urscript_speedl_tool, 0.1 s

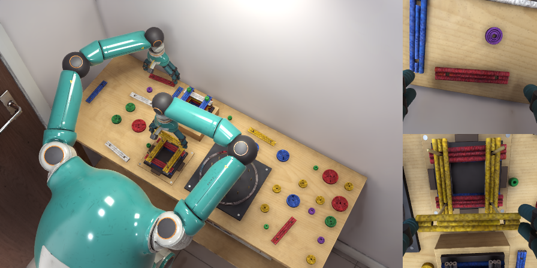R -149 1494 802, 0 100 1, -86 0 52, 114, tips 0 -68 146, 12 63 147, -12 63 147. L -197 1546 1126, 1 100 3, -91 -1 41, 126, tips 0 72 146, 12 -71 147, -12 -71 146. Base. Camera 1612, -2 88 48, 100 2 0

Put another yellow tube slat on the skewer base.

speedl(in_tool([0.002, 0.002, 0.033, 0.00, 0.00, 0.00]), a=5) # right
rq_move(54) # right
set_thumb([0.000, 0.000, 0.000]) # right
set_index([0.000, 0.000, 0.000]) # right
set_middle([0.000, 0.000, 0.000]) # right
speedl(in_tool([0.000, 0.000, 0.000, 0.00, 0.00, 0.00]), a=5) # left
rq_move(1) # left
set_thumb([0.000, 0.000, 0.000]) # left
set_index([0.000, 0.000, 0.000]) # left
set_middle([0.000, 0.000, 0.000]) # left
set_base([0.000, 0.000, 0.00])
